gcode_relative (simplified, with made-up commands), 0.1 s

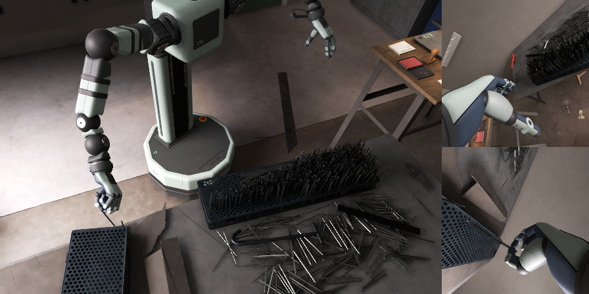R 413 -718 252, 23 -77 -59, 96 28 0, 0, tips 16 32 91, 16 44 92, 6 37 55, -8 35 49. L 504 221 409, 0 0 -100, -100 0 0, 81, tips 13 10 103, 18 -89 104, 3 -89 105, -11 -90 102. Base. Camera 987 -880 1161, -42 49 -76, 73 68 4

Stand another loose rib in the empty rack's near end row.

T1 G91 G1 X-0.7 Y1.9 Z-14.3 A-0.5 B0.9 C0.3 S0.0
